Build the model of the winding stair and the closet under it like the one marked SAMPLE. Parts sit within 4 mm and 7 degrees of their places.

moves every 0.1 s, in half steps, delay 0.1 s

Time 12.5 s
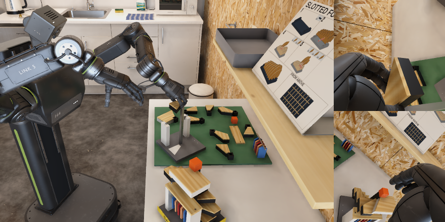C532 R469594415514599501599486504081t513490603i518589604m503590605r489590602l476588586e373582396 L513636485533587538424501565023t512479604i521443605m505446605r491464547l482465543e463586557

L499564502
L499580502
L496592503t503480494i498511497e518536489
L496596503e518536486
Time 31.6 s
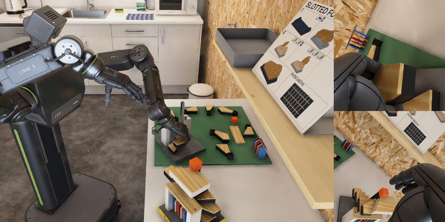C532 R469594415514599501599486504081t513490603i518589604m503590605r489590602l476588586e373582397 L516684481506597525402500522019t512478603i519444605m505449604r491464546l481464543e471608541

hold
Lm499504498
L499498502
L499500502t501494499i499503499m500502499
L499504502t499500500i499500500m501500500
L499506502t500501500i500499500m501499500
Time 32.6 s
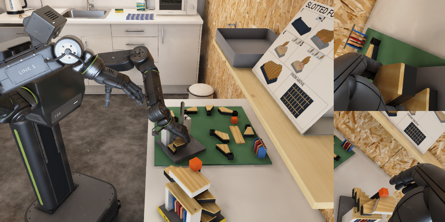C532 R469594415514599501599486504081t513490603i518589604m503590605r489590602l476588586e373582397 L516686481506597525402500522024t512481604i520442605m506446605r491464547l481464543e471609541

Lm499485500r500501502l500501503
Lt501505500r500502505l500501503
Lt501501500m500497500
Lm500502500r500500502l501502503
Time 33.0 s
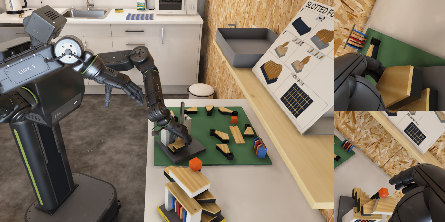C532 R469594415514599501599486504081t513490603i518589604m503590605r489590602l476588586e373582397 L516686481506597525402500522042t512488604i520435605m505432605r491465549l481466545e471609541

Lr501501503l501501503
hold
L498494499503500499500
L497486496505502498500r500500502l500500501
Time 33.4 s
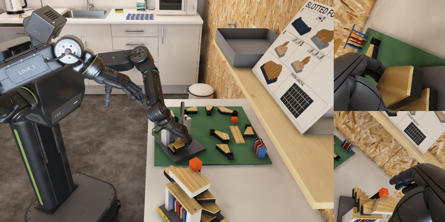C532 R469594415514599501599486504081t513490603i518589604m503590605r489590602l476588586e373582397 L516686481506597525402500522041t513488604i520434605m505434605r492467553l482467549e471609541

L496480494508502497500
L496480494510502498500
L498484495
hold
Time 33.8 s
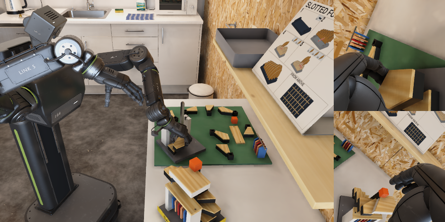C532 R469594415514599501599486504081t513490603i518589604m503590605r489590602l476588586e373582397 L516684480507596528403500522041t513488604i520434605m505434605r492467555l482467550e470608539

hold
hold
hold
L498498504501502498500t500495500i500505500m500505500
hold
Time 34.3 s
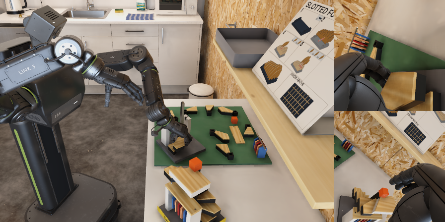C532 R469594415514599501599486504081t513490603i518589604m503590605r489590602l476588586e373582397 L516682480507595530403500523041t513487604i520434605m505434605r492467555l482467550e470607538

Li500505500m500505500
Lt500501500i500499500m500505500
Li500499500m500505500
Lm500505500
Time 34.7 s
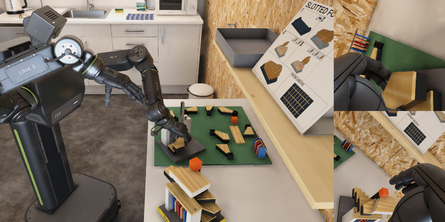C532 R469594415514599501599486504081t513490603i518589604m503590605r489590602l476588586e373582397 L516682480508595531403501523035t513486604i520437605m505440605r492467555l482467550e470607538

Lt500497500i500502500m500501500
Lt500491499i500505499m500503498r500499499l500500499
Lt500489498i500505499r500500497l501500498
Lt501490498i500505499m500505498
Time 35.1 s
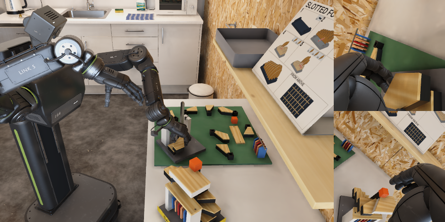C532 R469594415514599501599486504081t513490603i518589604m503590605r489590602l476588586e373582397 L516682480508595531403501523033t513485604i520438605m505441605r492466555l482467549e470607538

Lt501488498i499505499m500506498l501499498
Lt501487498i499507499m500507498r500500498l500500498
Lt501486498r500500498l500500498
Lt501485497i500508499m500508498r500500498l500500498
Lt501484497r500500498
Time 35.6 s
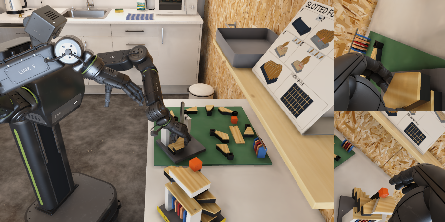C532 R469594415514599501599486504081t513490603i518589604m503590605r489590602l476588586e373582397 L516682480508595531403501523031t513484604i520438605m505442605r492467551l482467546e470607538

Li499509498m499509497r499500498l500499498
Lt502483496
Lr500499498
Lt502482496l500499499
Lr500499499
L498498499498500499500r500499499l500499499
Lt502481496i500509498m500509497
Lr500499499
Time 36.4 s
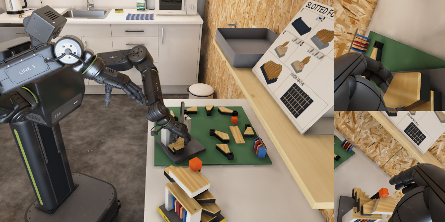C532 R469594415514599501599486504081t513490603i518589604m503590605r489590602l476588586e373582397 L516682480508595530403501523031t512484604i519439605m505442605r492466548l482465543e470607538

L499498502496500503500t502479495i499510498m500510497r499499500
L500494504491500505500i499510498
L500494504489498506500
L500498504
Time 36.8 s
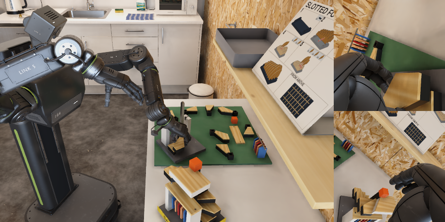C532 R469594415514599501599486504081t513490603i518589604m503590605r489590602l476588586e373582397 L516682480508595529403501523030t512484604i519439605m505442605r492465547l482465543e470607539

L499502502
L499506502
hold
hold
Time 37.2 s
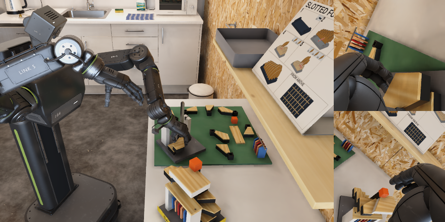C532 R469594415514599501599486504081t513490603i518589604m503590605r489590602l476588586e373582397 L516683480505597525403500523030t512484604i520439605m505443605r491464547l482465543e471608541

hold
hold
Rm500499500
Ri498500500m500485499r500493501l500499501
Ri497500500m500460487r500468497l501483506
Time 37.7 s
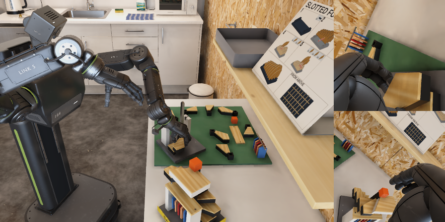C532 R469594415514599501599486504081t513490603i518589604m503589605r489590602l476588586e373582397 L517683480505597525403500523030t512484604i520439605m505443605r491464547l482465543e471608541

Ri496500500m501454471r501447475l505456499
Ri497500500m502465461r502454458l506447476
Rm502484470r502476461l504464460
Ri499500500r501495479l501488466
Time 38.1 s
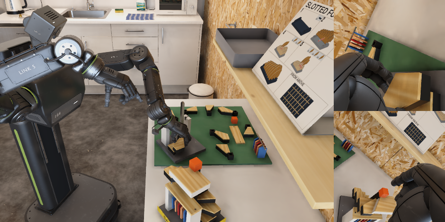C532 R469594415514599501599486504062t513490603i514589604m505539572r491535571l482536576e373582397 L517683480505597525403500523030t512484604i520439605m505443605r491464547l482465543e471608541

Rm500499494r500500491l500500484
Rm500500498r500500495l501500496
Rl501500498 Lt501489498i500505499m500505498
Rl500500499 L499500502t499500500i500501500m500501500
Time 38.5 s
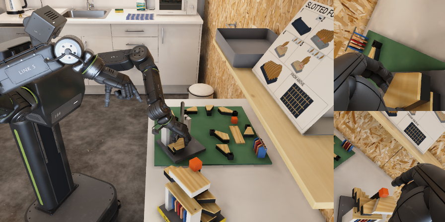C532 R469594415514599501599486504061t513489603i513589604m505537562r491534557l482532551e373582397 L517683480505597525403500523030t512484604i520439605m505443605r491464547l482465543e471608541

Lt500501500i500499500m500499500
Lt500501500i500498500m500498500
L497488501t500501500i500497500m500497500
L497468501t500502500i500497500m500497500e496482500
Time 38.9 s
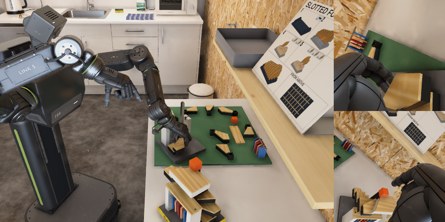C532 R469594415514599501599486504061t513489603i513589604m505537562r492533556l482532550e373582397 L517683480505597525403500523035t512486605i520437605m505441605r491464547l482465543e471608541

L495448482498504499500t500507500i500492500m500489500r500500501l500502502e492474489
L490434451495508497500t500511500i500488500m500485500r500501505l500501502
L467432447492512498500i500491500l500502504
L439432478490516498500r500501503
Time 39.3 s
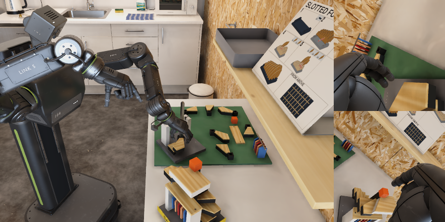C532 R469594415514599501599486504061t513489603i513589604m505537562r492533556l482532550e372582396 L516675476507597523403501525054t512494605i520427605m505428606r491465550l481466545e470604540

L415438527487516499500t501502500r500500502l501502503
L403442567487516499500r500500502l501501502e490438601
L400448588487516499500l501500502e486442615
L398454596489516499500r500500502e480450619
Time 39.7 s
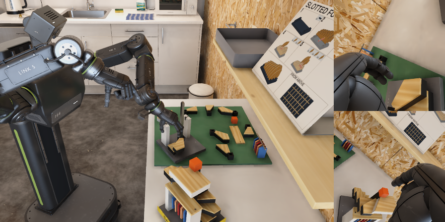C532 R469594414514599501599486504061t513489603i513589604m505537562r492533556l482532550e373582396 L505667476510598517405504532060t513497605i520425605m505424605r491466553l482468548e468597547

L403454598491516500500l500500501
L414452605490516502500l500500501
L440448615490518502500r500501501
L476446623488518501500
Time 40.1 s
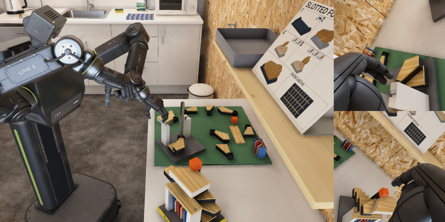C532 R469594415514599501599486504061t513489603i513589604m505537562r492533556l482532550e373582396 L490659491512599510409507540060t513497605i520425605m505424605r491466555l482468549e464589568

L516446622488518501500
L549450618488518501500e444572659
L574454612490516502500
L585456606490516502500
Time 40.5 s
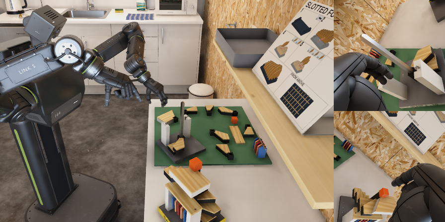C532 R469594415514599501599486504061t513489603i513589604m505537562r492533556l482532550e373582396 L489650510513599502413510549060t513497605i520425605m505424605r491467556l482468550e455595595

L591456604490516502500
L590454601491516500500
L580458593491514500500
L565466574492512498500
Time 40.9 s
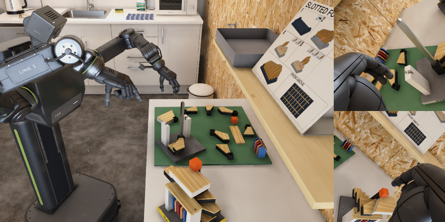C532 R469594415514599501599486504061t513489603i513589604m505537562r492533556l482532550e373582397 L505642529511599495419512557060t513497605i520425605m505424605r491467556l482468550e447607611

L544478552
hold
hold
hold
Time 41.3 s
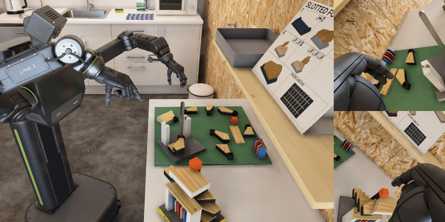C532 R470594415514599501599486504061t513489603i513589604m505537562r492533556l482532550e373582397 L512639537511599491421514560060t513497605i520425605m505424605r491467556l482468550e444611614

L497498501
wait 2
B500499504
B500497510
B501494517
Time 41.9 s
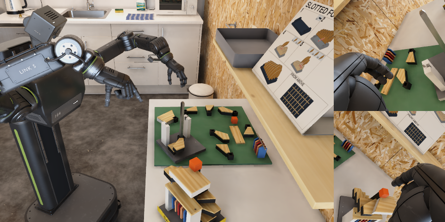C532 R470594415514599501599486505061t513489603i513589604m505537562r492533556l482532550e373582397 L512639538511599491421514560060t513497605i520425605m505424605r491467556l482468550e444611615

B502492525
B502490532
B502488539
B502486546
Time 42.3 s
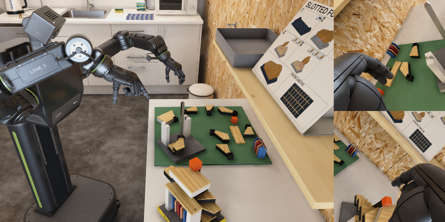C532 R476594420514599502598486511061t513489603i513589604m505537562r492533556l482532550e380582395 L510639545512599492417514554060t513497605i520425605m505424605r491467556l482468550e436611617

B503484552
B503482558
B504480563
B505478569
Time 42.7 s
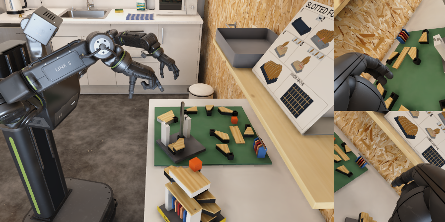C532 R486594431514599504596486525061t513489603i513589604m505537562r492533556l482532550e396582392 L502639560513599494410514542060t513497605i520425605m505424605r491467556l482468550e419611620

B505477573
B505476577
B505476581
B506474584
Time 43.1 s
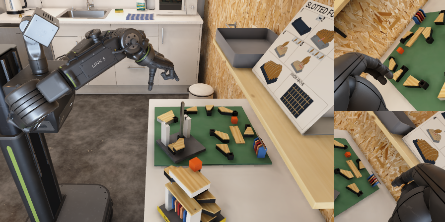C532 R500594449513599507588486544061t513489603i513589604m505537562r492533556l482532550e419582393 L488639578514599497404514522060t513497605i520425605m505424605r491467556l482468550e394611621

B506474586
B506473587
B506473588
B506472589
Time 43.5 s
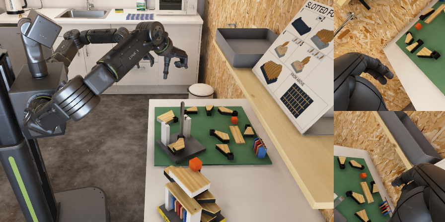C532 R510594474510599510575486565061t513489603i513589604m505537562r492533556l482532550e445582400 L467639596514599500401514498060t513497605i520425605m505424605r491467556l482468550e366611615

B506473589
B506473588
B506474586
B506474584
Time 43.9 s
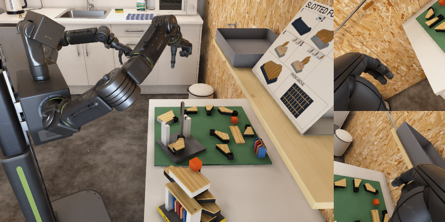C532 R513594501508599512556486582061t513489603i513589604m505537562r492533556l482532550e470582413 L441639609514599504405514473060t513497605i520425605m505424605r491467556l482468550e339611601

B505475581
B505476578
B505477574
B504478569
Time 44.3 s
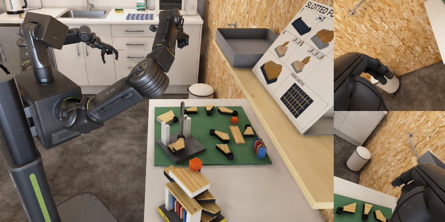C532 R511594527505599513535486592061t513489603i513589604m505537562r492533556l482532550e489582431 L415639615513599507414514452060t513497605i520425605m505424605r491467556l482468550e317611583

B504480564
B503482558
B503484553
B503486547
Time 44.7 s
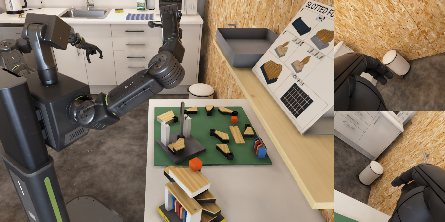C532 R505594544502599514519486597061t513489603i513589604m505537562r492533556l482532550e501582448 L396639615511599509423514438060t513497605i520425605m505424605r491467556l482468550e304611565

B503488540
B502489533
B501492526
B501494519
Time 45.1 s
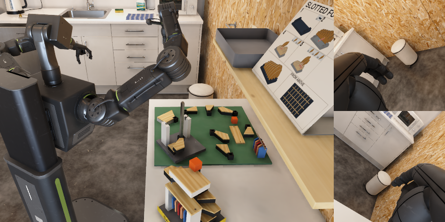C532 R498594558500599514506486599061t513489603i513589604m505537562r492533556l482532550e506582459 L380639613510599510432514428060t513497605i520425605m505424605r491467556l482468550e297611552

B500497511
hold
hold
hold
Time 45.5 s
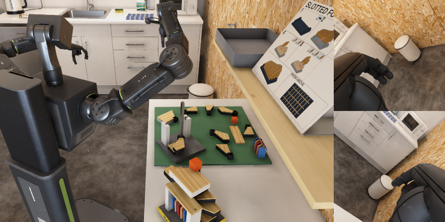C532 R496594561500599514502486599061t513489603i513589604m505537562r492533556l482532550e508582463 L376639611509599511435514425060t513497605i520425605m505424605r491467556l482468550e295611548

hold
R511514490500506500500t500501500i500499500
R524534482500512500500t500506501i500494501
R544562467500522500500t500509501i500489501
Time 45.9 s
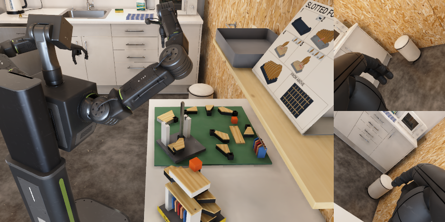C532 R497595560500599514503486599059t513490603i513588604m505537562r492533556l482532550e508582463 L376639612509599511435514425060t513497605i520425605m505424605r491467556l482468550e295611548

R560586457498528499500t500508501i500492501
R569602451498534499500t500506500i500494500e529544443
R574610446498536499500t500504501i500496501e527548442
R574610446498538499500t500513501i500486501m500500498r500501498l501501498
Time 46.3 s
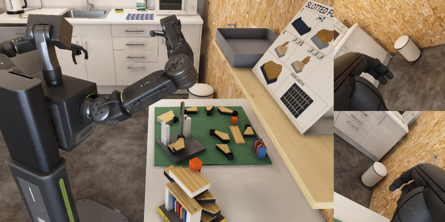C532 R506608554503599513519486597045t513500604i513577605m505537562r492533556l482532550e513588456 L376639611509599511435514425060t513497605i520425605m505424605r491467556l482468550e295611548

R574610446497538501500t500502500i499500500m500499500r500501500l501500500
R575610447497538501500i500503499m500500501e527570457
R575612447497538501500m500500501r500500501l500500501
R575612447496538498500
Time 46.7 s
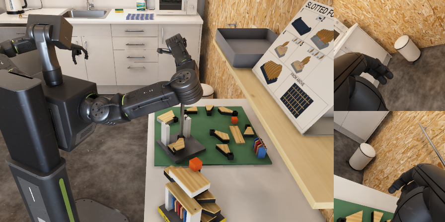C532 R519627546505599512539487591040t513504605i513575605m505536563r492534556l483533550e517598447 L376639611509599511435514425060t513497605i520425605m505424605r491467556l482468550e295611548

R575612447496538498500e514568465
R575610447496538498500
R575610447498538499500
R579608444498540499500
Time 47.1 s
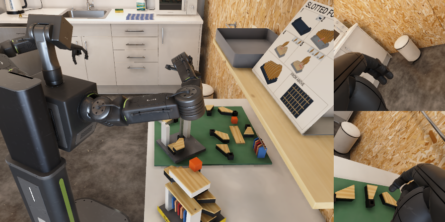C532 R532645538507599509558489581042t513502605i513577605m505537563r492534556l482533550e520609440 L376639611509599511435514425060t513497605i520425605m505424605r491467556l482468550e295611548

R582604443497540501500
R589592438497540501500
R597578433497540501500e499540478
R607558426498540499500e498536477
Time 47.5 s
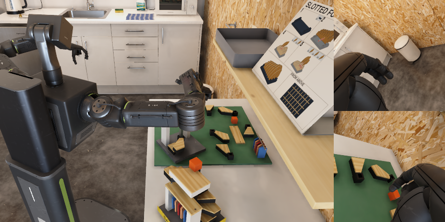C532 R546662529508600506574490566042t513502605i513577605m505537563r492534556l482533550e520617435 L376639611509599511435514425060t513497605i520425605m505424605r491467556l482468550e295611548

R614540421498540499500
R619524419498540499500
R619514419497540501500
R621510420497540501500
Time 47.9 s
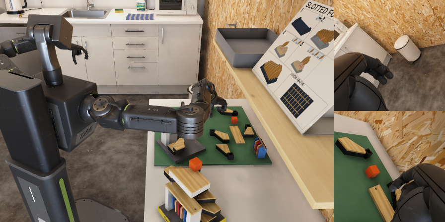C532 R564669517509600503587491548042t513502605i513577605m505537563r492534556l482533550e520622431 L376639611509599511435514425060t513497605i520425605m505424605r491467556l482468550e295611548

R621508420497538501500
R621506420498538499500
R621506420498538499500
R619506421498538499500
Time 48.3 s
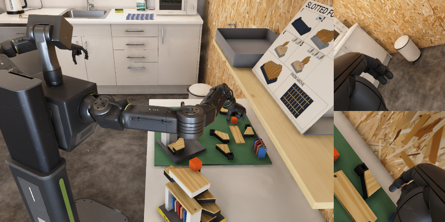C532 R584671505507600500596493528042t513502605i513577605m505537563r492534556l482533550e520623432 L376639611509599511435514425060t513497605i520425605m505424605r491467556l482468550e295611548

R615504423498538499500e510484553
R597504435498532499500
R576500451499524497500
R545496470499514497500
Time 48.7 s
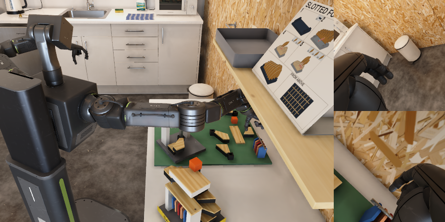C532 R603672493506600497599494509042t513502605i513577605m505537563r492534556l482533550e521621439 L376639611509599511435514425060t513497605i520425605m505424605r491467556l482468550e295611548

hold
hold
R500496500
hold
hold
